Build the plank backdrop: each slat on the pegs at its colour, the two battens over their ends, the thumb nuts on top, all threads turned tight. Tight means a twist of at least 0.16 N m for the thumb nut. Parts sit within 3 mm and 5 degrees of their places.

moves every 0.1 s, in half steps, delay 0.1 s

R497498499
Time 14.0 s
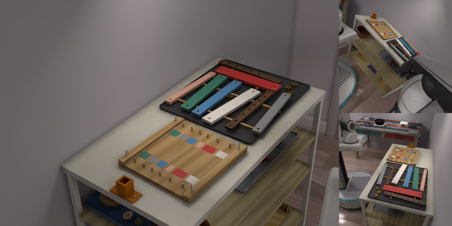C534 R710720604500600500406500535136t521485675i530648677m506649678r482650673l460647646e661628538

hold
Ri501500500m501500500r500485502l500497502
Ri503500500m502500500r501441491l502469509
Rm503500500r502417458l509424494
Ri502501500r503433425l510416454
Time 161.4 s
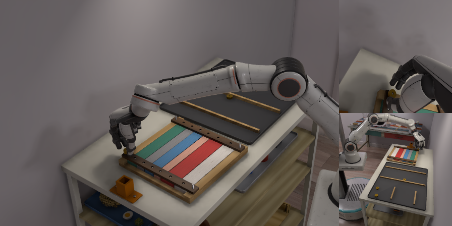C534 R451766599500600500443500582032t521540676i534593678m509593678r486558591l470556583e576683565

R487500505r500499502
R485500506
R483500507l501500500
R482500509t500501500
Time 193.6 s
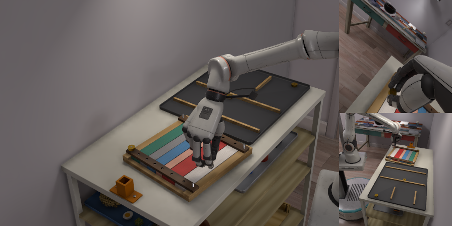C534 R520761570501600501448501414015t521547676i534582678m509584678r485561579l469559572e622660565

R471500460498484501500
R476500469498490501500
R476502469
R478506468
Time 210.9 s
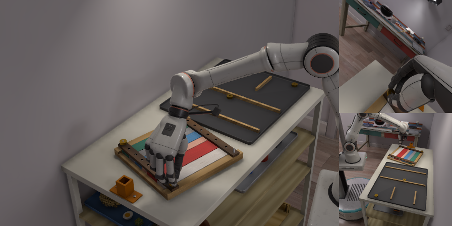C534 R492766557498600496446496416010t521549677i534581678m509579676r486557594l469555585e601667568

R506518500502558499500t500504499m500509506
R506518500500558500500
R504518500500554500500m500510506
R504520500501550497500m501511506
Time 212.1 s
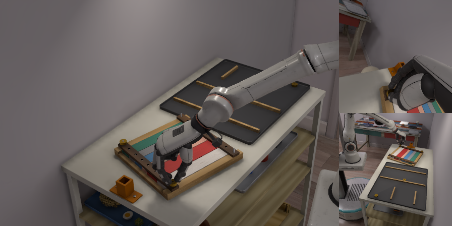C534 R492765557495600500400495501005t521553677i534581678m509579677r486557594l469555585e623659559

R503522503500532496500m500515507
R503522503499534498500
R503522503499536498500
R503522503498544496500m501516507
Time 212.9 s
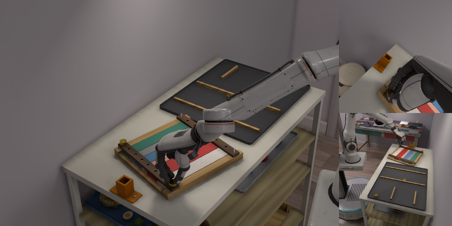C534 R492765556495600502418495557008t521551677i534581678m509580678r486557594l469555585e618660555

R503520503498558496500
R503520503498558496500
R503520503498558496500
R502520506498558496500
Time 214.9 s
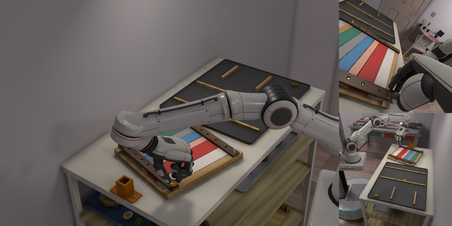C534 R491765557502600503588497548009t521552677i534581678m509582678r486557594l469555585e566697549

hold
Rt500498500i500502500m501514507
R499514498498498501500t500493500i500508500m501521506
R501508497499496503500t500489500i500512500m500528506
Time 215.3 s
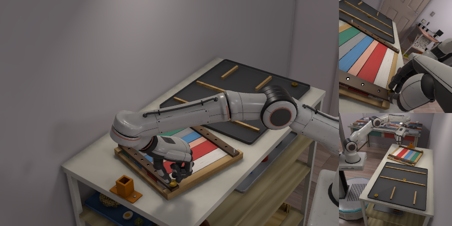C534 R492765557503600502588497548009t521551677i534581678m509581677r486557594l469555585e566697549

R502502499498496505500m500530505
R503496501498494505500m500521503
R503486503498486505500m500492496
R504492500499478503500m500485496
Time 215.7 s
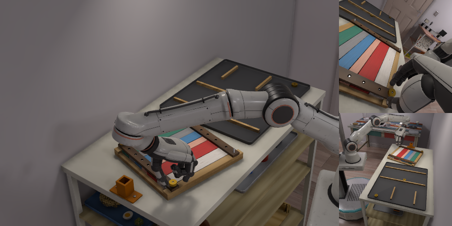C534 R491765557500600501585500553039t521540677i534593678m509609682r486557594l469555585e569692549

R503496501500474500500m500488497
R503498501502474499500m500494499
R503498501500472500500
R504498500500472500500
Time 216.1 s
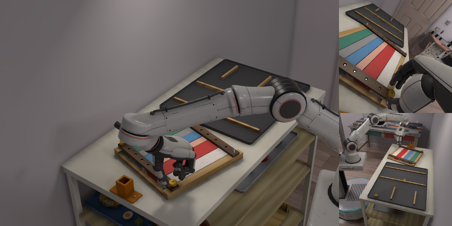C534 R491765557500600500575500566032t521540677i534593678m509594678r486557594l469555585e572689547

R503496501501482502500
hold
R503498501
hold
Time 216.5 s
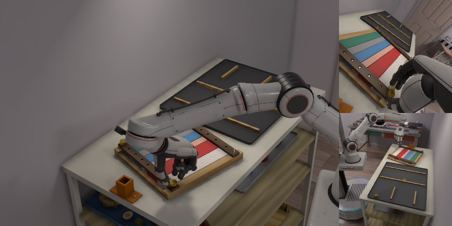C534 R491765557499600500565500576032t521540677i534593678m509593678r486557594l469555585e575685547

hold
R510498509499500498500
R515500515
R512504514499500498500
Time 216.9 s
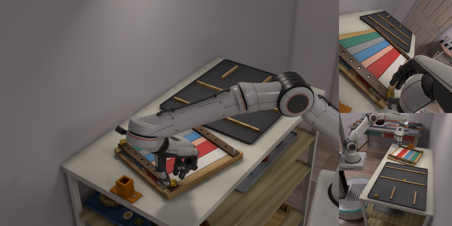C534 R492765558500600500565500576032t521540677i534593678m509593678r486557594l469555585e576685547

R506506509
R501508508
R497504510
R498504516
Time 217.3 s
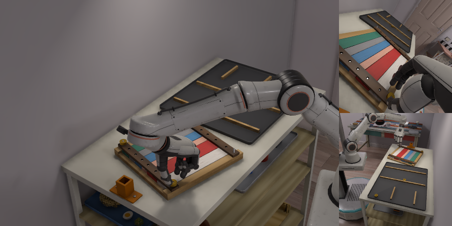C534 R493766559501600500565500576032t520539677i534593678m509593678r486557594l469555585e576684548

R500504522t502500500
R505502524
R513504521t502503500
R519504516
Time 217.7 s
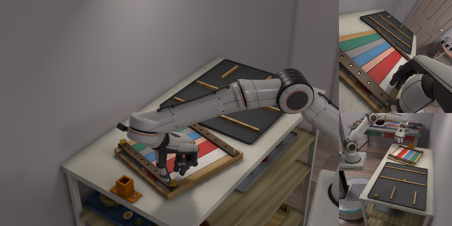C534 R493766563500600499565500576036t522536677i534593678m509593678r486557594l469555585e576684549

R524504512t500506499
R528504504t498509498
R528504495t496509498
R521500487t496505499
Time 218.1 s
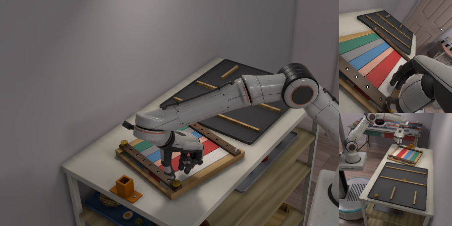C534 R497767565500600499566500576031t524541676i534593678m509593678r486557594l469555585e579681551

R515498483
Rt495499500
R504498494t494497500
Rt495495501
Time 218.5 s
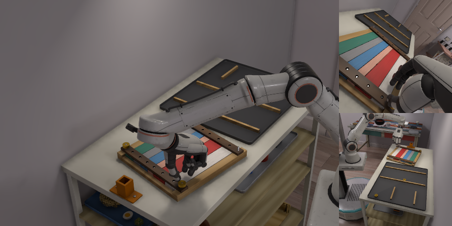C534 R499767563500600500565500576026t523546675i534593678m509593678r486557594l469555585e581679550

R504498498t494494501
R504498498500500500500t494493501
hold
Rt494494501
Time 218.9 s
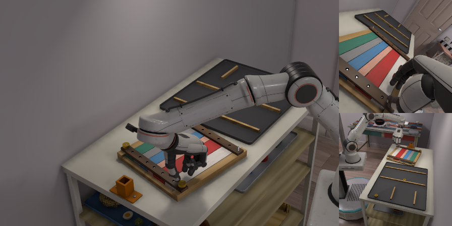C534 R499767563500600501566499575029t522543676i534593678m509593678r486557594l469555585e581679550

Rt494494501
hold
Rt494495500
hold
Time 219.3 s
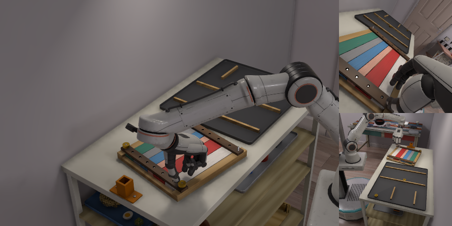C534 R499767563500600500566499575032t521540677i534593678m509593678r486557594l469555585e581679550

hold
hold
Rt496499500
hold
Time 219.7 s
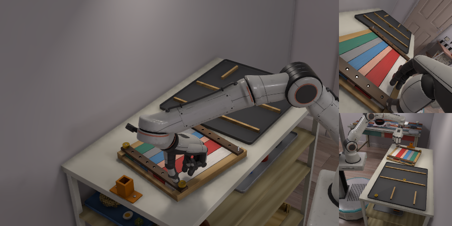C534 R499767563500600500566499575035t520537677i534593678m509593678r486557594l469555585e581679550

Rt498501500i500498500m500497500
R504494498t500508500i500492500m500492500
R503486497t501513500i500488500m500489500
R501486487501500497500t500513500i500495500m500494500
R499490472503500497500t499507499i500495500m500496500
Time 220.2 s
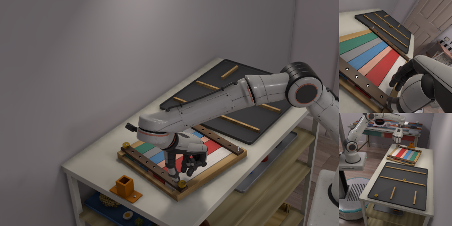C534 R499765562501600500566499575022t522542677i534586678m509585678r486557594l469555585e581679549

R498496464503500497500i500498500
R496496469504498498500t500505498i499495499m500496499r500500498l501500498
R499496481502486499500t500501500i500499500m500499500r499500500l501500500
R501496493500472500500t500502499i500499499m500499499
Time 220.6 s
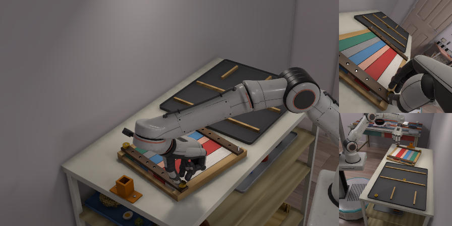C534 R498764555503600503565496576009t522550676i534581678m509581678r486557593l470555584e579682546

R504496500498452501500t500506498i499497499m500497498r500500497l500501498
R503496501500438500500t500500501i500501500m500501500r500500501l500500501
R504496500500432500500r500500501l500500501
R504498500498432501500r500500502
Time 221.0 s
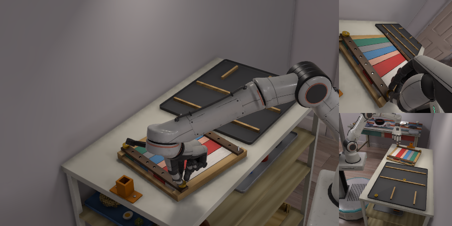C534 R498764555503600504536496593002t522555675i533578677m509579677r486557592l470556583e587675545

R505496502499430503500
R505496502501430502500
R504496500501430502500
R504496500499432503500
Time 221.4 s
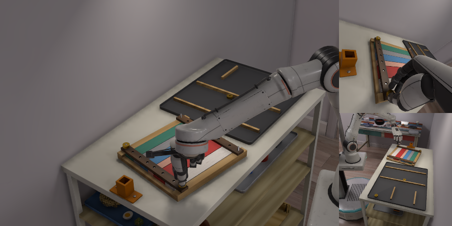C534 R499764555501600504483496599008t522552677i534581678m509581678r486557594l469556585e603666548

R503496503499432503500
R503496503499430503500
R504498505498430501500
R506498504498432501500
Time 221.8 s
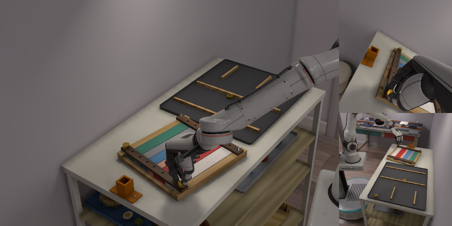C534 R499764554499600503435497576008t522552677i534581678m509581678r486557594l469556585e618660553

R503498503497438503500
R503496503497446503500
R503496503498452501500
R502496504498460501500
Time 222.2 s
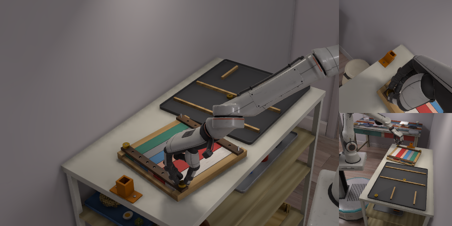C534 R499764554499600502408498538008t522552677i534581678m509581678r486557594l469556585e627658557

R500496504498466501500
R502498504498468501500
R502498504496468502500
R502498504496468502500
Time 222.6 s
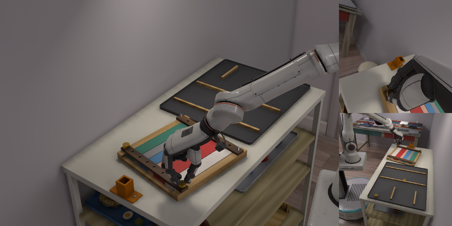C534 R499764555498600501401498510008t522552677i534581678m509581678r486557594l469556585e629658558

R502496504498470501500
R501498502498470501500
R501498502498468501500
R501498502498466501500
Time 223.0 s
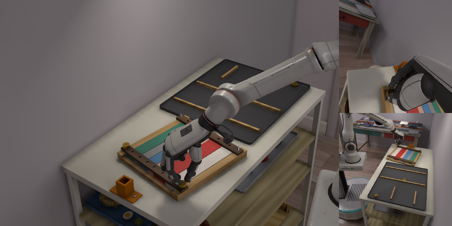C534 R499764555498600500401498487008t522552677i534581678m509581678r486557594l469556585e628658559

R501498502498460501500
R501498502497456499500
R499496503496452500500
R499498503496444502500
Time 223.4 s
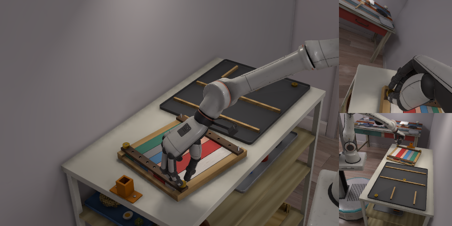C534 R499764555498600500409498458008t522552677i534581678m509581678r486557594l469556585e623659561

R502498504498436501500
R502498504497434499500
R500500504498432496500
R501500502498430496500
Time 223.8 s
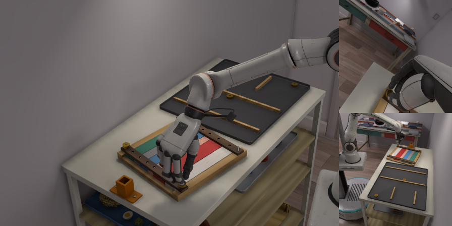C534 R499764555498600498438497422008t522552677i534581678m509581678r486557594l469556585e611662565

R501500502498430496500
R502500504498432496500
R502500504498432496500
R501500502498432496500
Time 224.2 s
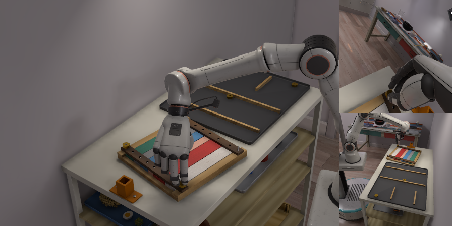C534 R499764555499600497487497401008t522552677i534581678m509581678r486557594l469556585e595670569

R500500500500434496500
R500500500501448497500
R501502502501466497500
R503508503500484496500
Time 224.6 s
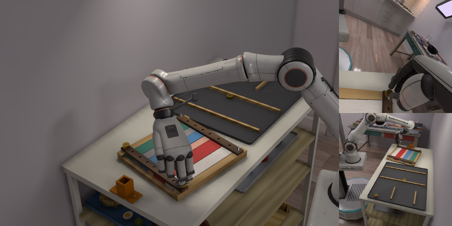C534 R498764555501600496534496406008t522552677i534581678m509581678r486557594l469556585e582679569

R503516503
R503518501502504499500
R503516501502510499500
R502514504502520499500m500502502
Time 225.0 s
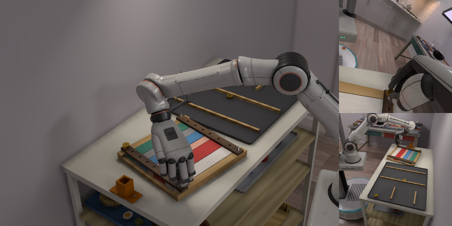C534 R498766555502600496539496408008t522551677i534581678m509580676r486557594l469556585e579681569

R502514506502530499500t499501499
R504514505502544499500m500503503
R503514503502554499500
R506514504502558499500m500505504
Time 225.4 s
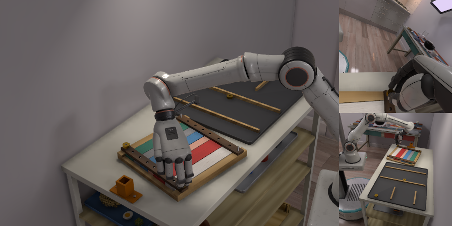C534 R498766555502600496518496402008t522551677i534581678m509579676r486557594l469556585e584677570

R506514504503560501500t500505499i500499500m500503502r500500499l501500499
R505514502503558501500t501509498i499497499m500500501r500500496l501500496
R505514502500558500500t501512497i499495499m500499500
R505514502500558500500r500500496l501501496
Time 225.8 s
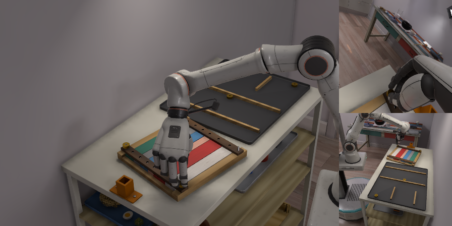C534 R498766555500600496474497404005t522553676i533580677m509579676r486557592l470556583e597669568

R507514501502560499500t500506498i500499499r500500496l501501496
R506514500503560501500t500503499i500501500m500500501r500501496
R506514498501558502500t500501499i500502500r500501496l500501497
R506514498500558500500t500502500r500501496l500501497
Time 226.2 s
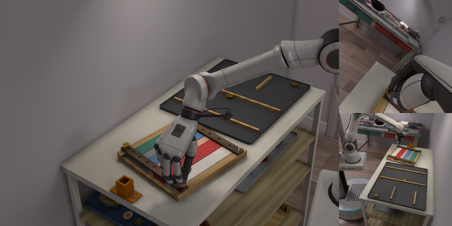C534 R498766556499600497435497424000t522556675i533577676m509579675r486557587l470557578e610663565

R506514498502556499500r500501496l500501497
R506516498502554499500t501505499i500499500m500500501l500501497
R506516498502548499500r499502498
R506516498500542500500t501503499r499502498l500501498
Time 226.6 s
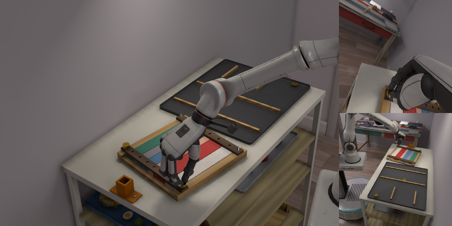C534 R499766555498600498409497458001t521556676i533578677m509579676r486558582l469558574e621659561

R506516498500536500500t501501499i500501500m500501501l500500499
R506516498501532497500t501500500r500501500l501500501
R506516498501530497500r500500502l501499502
R506516498499530498500t501503499i500499500m500500501l501499502
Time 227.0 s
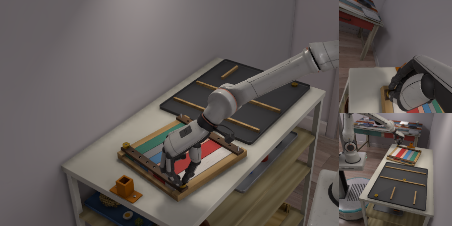C534 R499766555497600499401497485001t521556675i533578677m508579675r486560581l469559573e626659559

R506516498500530500500t501507498i500497499m500498500
R506516498502530499500r500501498l500501499
R504516498501530497500i500499500l500501498
R502516499499534498500t501506498r500501497
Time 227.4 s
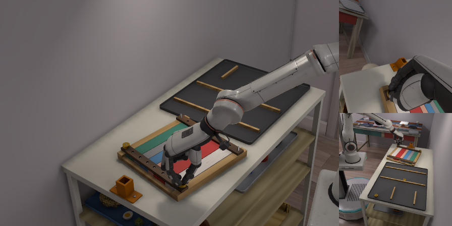C534 R499766555497600500400497507000t521557675i533577676m508579675r486560582l469558574e628658558

R503516501499536498500
R502516499500538500500t501504499i500501500m500500501
R502516499502544499500t501503499
R502514499502552499500
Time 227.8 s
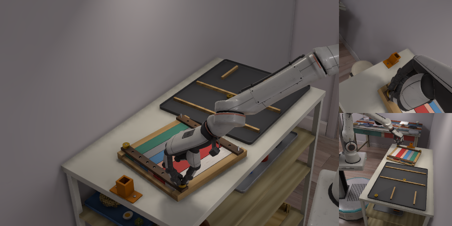C534 R499766555497600501406497533000t521557675i533577676m508579675r486561580l469559573e627658557

R500514500500558500500
R500514500500558500500t501504499
R500514500501558497500i500499500m500500501
R500514500501558497500
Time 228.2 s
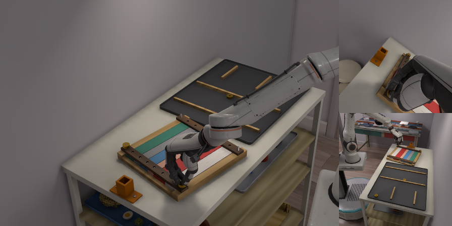C534 R499766555497600502427497568000t521557675i533577676m508578675r486561580l469559573e621660555

R500514500500558500500
R500514500500560500500t502503499
R499514498501560497500i500501500
R497514499501560497500t501502500
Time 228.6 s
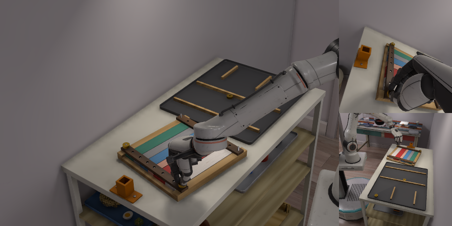C534 R499766555498600503464497593000t520557675i533576676m508578675r486561580l469559573e609663550

R498514501499558498500
R498514501500558500500t502503499
R498514501500558500500
R498514501500558500500t502501500m500501502
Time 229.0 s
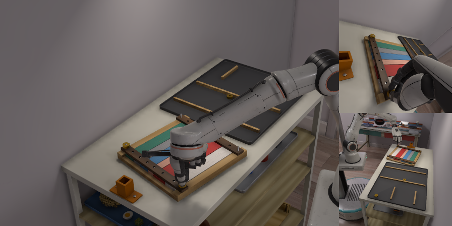C534 R499766555501600504507496600000t520558675i533577676m508578675r486561580l469559573e596670546

R500512500499542498500t502502500
Rt501503499i500499500m500500501
R501514502500504500500
Rt501501500i500500501
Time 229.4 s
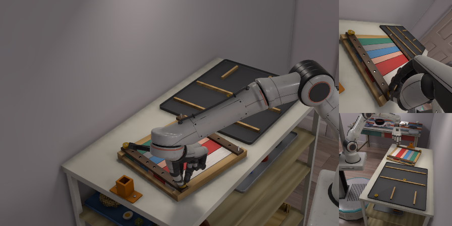C534 R499766554502600503536496593000t521558675i533578677m508578675r486561580l469559573e587676545

hold
R501512502500518500500i500501500
R501512502500542500500t501499501m501501502r499500500
R499512503500556500500t501498501i500502500m501502502r500500502l501500502
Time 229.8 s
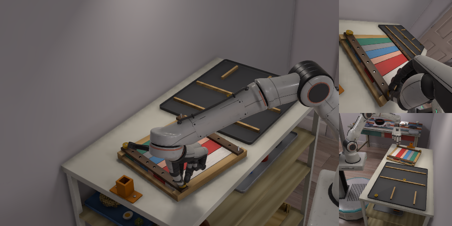C534 R498766554502600504541496591000t521558675i533577677m508578675r486561580l469559573e585677545

R499512503500558500500t500496501r500499503l501499503
R499514503500558500500i500502501m500503502r500498504l501498504
R499514503500558500500t500495501r500498505l501498504
R499512503500550500500r500499504l501499504
